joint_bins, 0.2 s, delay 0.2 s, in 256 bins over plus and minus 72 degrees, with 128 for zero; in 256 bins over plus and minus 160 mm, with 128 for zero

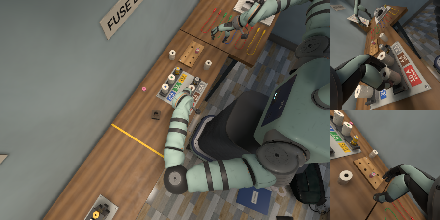R joints 43 95 -43 134 76 -63 73, 426 -299 151, 0 0 -100, 99 16 0, 47, tips 12 10 105, 18 69 106, 3 69 106. L joints 66 57 -69 115 92 -55 9, 421 70 74, 0 1 -100, -25 97 1, 28, tips 12 -19 104, 17 -60 106, 3 -59 105. Torso joints 251. Base. Camera 370 397 860, 14 -26 -95, -86 -51 2

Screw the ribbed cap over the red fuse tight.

128 128 128 128 128 128 128 149 128 128 128 128 128 128 128 128 128 133 117 128 110 155 97 94 41 128 128 128 128 128 128 128 128 128 128 128 128 128
